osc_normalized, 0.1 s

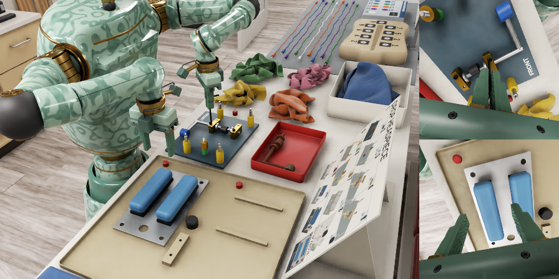R 371 -224 141, 0 1 -100, 100 0 0, 64. L 377 65 119, -1 1 -100, -70 72 1, 4. Base. Camera 881 -894 737, -39 72 -57, 90 44 -6

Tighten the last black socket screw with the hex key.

[0.000, 0.000, 0.000, 0.000, 0.000, 0.000, -0.16, -0.010, -0.005, 0.014, 0.000, 0.000, 0.000, 1.00, 0.000, 0.000, 0.000]
